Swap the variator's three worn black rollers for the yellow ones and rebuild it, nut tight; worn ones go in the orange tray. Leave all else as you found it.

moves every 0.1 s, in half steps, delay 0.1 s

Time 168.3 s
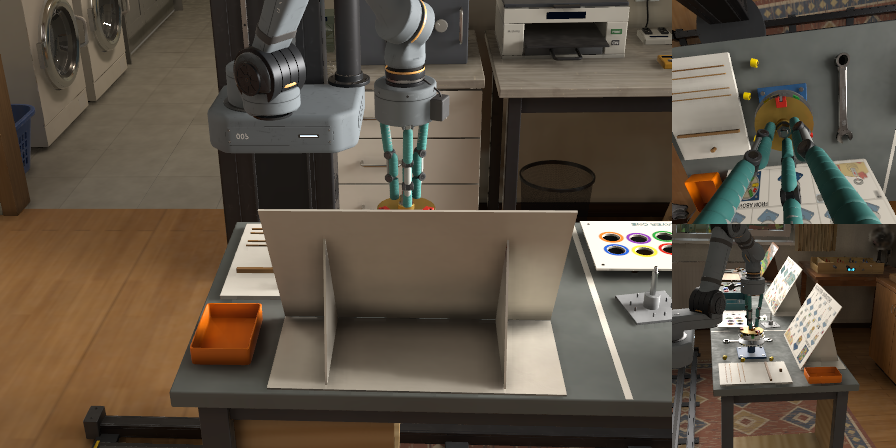C526 R523662607500600500594500533027e486555639

R501500502500614500500
R501500502500614500500
R500500500500614500500
R500500500498614501500
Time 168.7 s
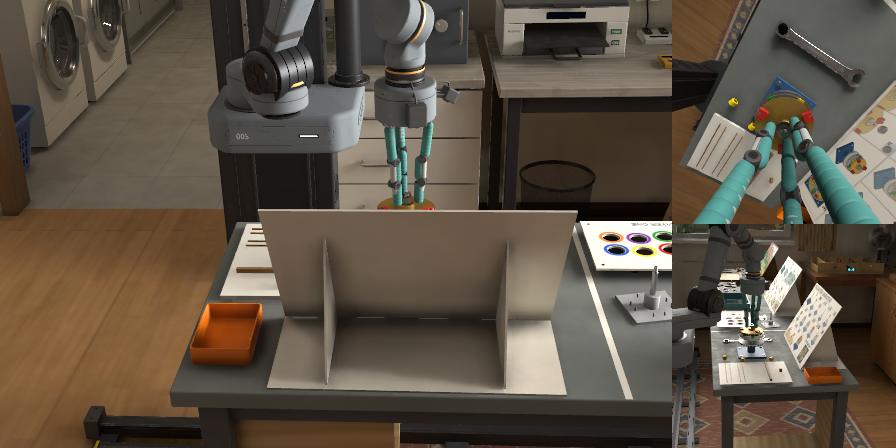C526 R523662607500600500591500458027e487554640

R500500500498612501500
R500500500500612500500
R500500500500612500500e504500502
R500500500500610500500
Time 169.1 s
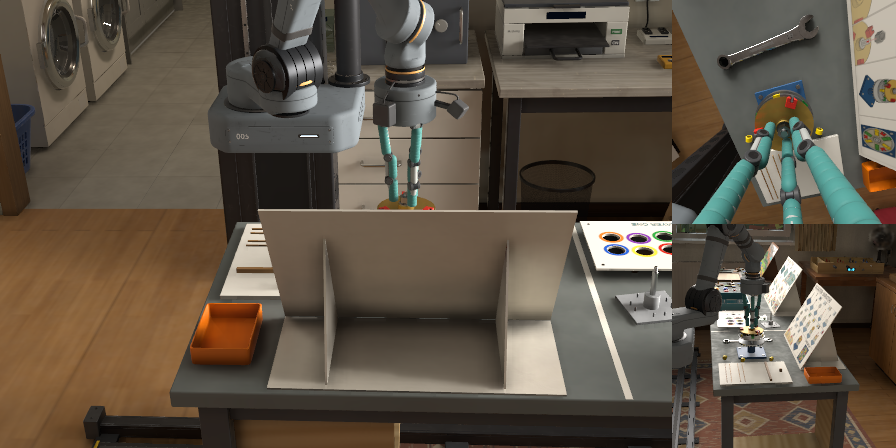C526 R523662607500600500518500402027e490554642

R499500498500592500500
R500500500500568500488
R500500500501538502500
hold
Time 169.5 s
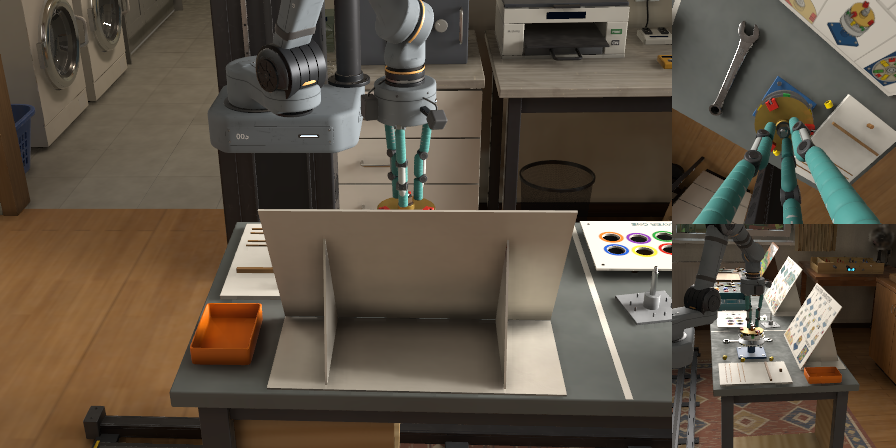C526 R523662607500600500466500406021e491554643

R500500500
hold
hold
R500500500500500500496
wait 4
R500500500500474500500
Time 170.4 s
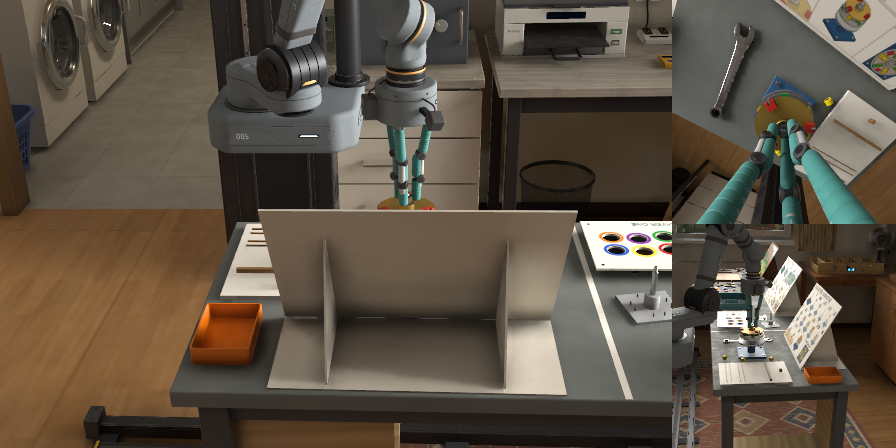C526 R523662607500600501465501406018e491554643

R500500500500444500500
R500500500499416498500
R500500500499396498500
R500500500500388500500
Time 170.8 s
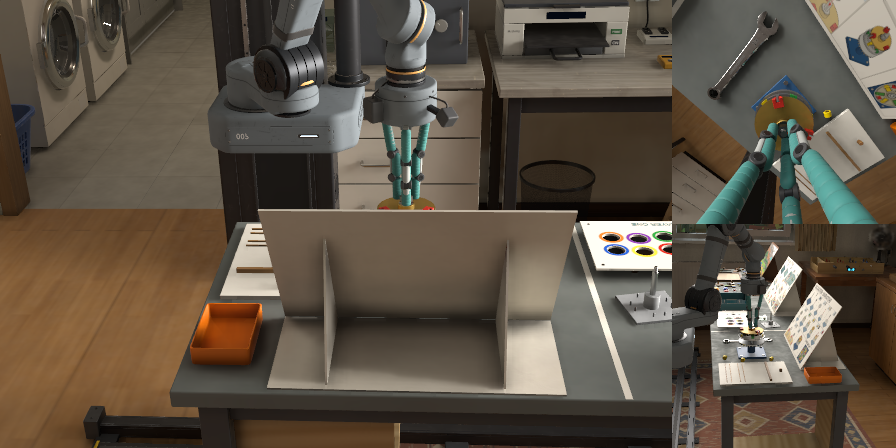C526 R523662607500600500513500401018e489554642

R500500500500388500500
R500500500500386500500
R500500500500386500500
R500500500500388500500
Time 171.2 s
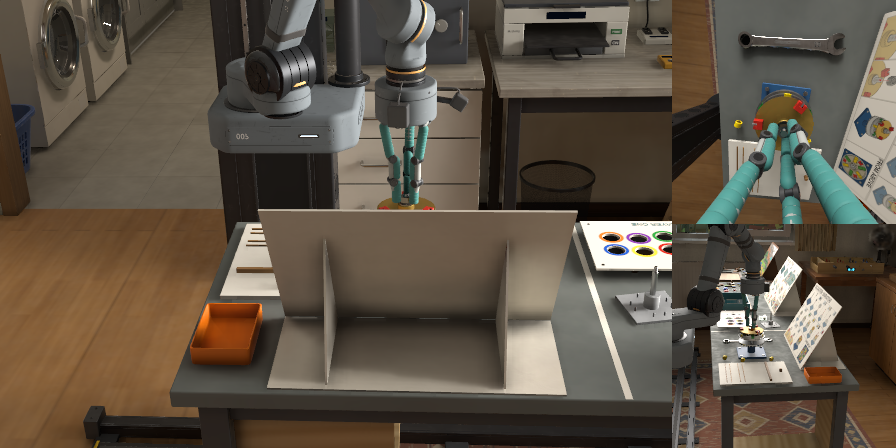C526 R523662607500600500584500446018e487554640

R500500500500386500500
R500500500500388500500
R500500500500388500500
R500500500500386500500
